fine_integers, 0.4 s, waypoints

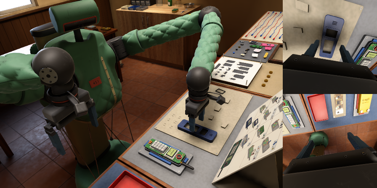R 529 -438 260, 0 0 -100, 0 -100 0, 110. L 698 -19 51, 0 0 -100, -7 -100 0, 68. Camera 954 -670 659, -53 65 -54, 81 57 -11
52911,-43796,25971,-31388,-21,32,11000,69805,-1901,5062,-31386,1120,-53,6825

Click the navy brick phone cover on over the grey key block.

52921,-43754,25964,-31392,-37,33,11000,69839,-1670,1608,-31358,1110,-55,6825
